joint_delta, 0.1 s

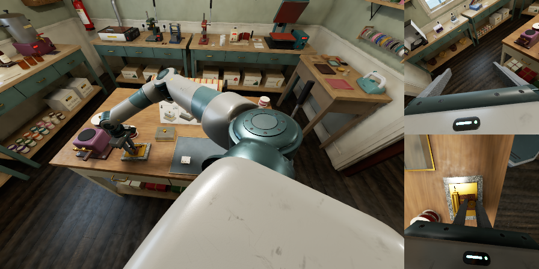R joints 78 30 -108 74 -94 64 -153, 680 -224 67, 0 0 -100, -35 94 0, 24. L joints -24 71 77 142 -96 93 24, 412 507 556, 81 4 -58, -7 -99 -16, 128. Torso joints 929. Base. Head -59 51. Camera 94 -64 769, 32 -54 -78, -86 -51 0

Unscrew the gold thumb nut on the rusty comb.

R500498498497502499619514 L500499500500500500499500 B500500500 E501500
